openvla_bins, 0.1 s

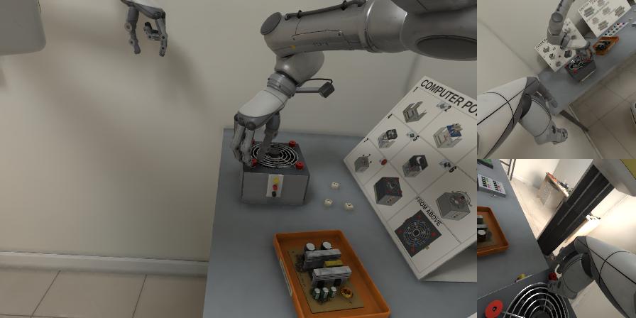R 34 -5 658, -11 86 49, -79 23 -57, 23, tips 15 31 134, 26 70 135, 6 70 135, -11 44 71. L -236 -289 794, -7 86 50, -99 -10 5, 31, tips 13 -18 134, 16 -84 136, 7 -47 80, -11 -43 71. Base. Camera 438, 7 -86 -50

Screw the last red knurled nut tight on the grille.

128 128 128 130 101 112 55 128 128 128 128 128 128 128 128 128 128 128 128 128 128 128 128 128 128 77 128 128 128 128 128 128 128 128 128 128 128 128 128 128 128
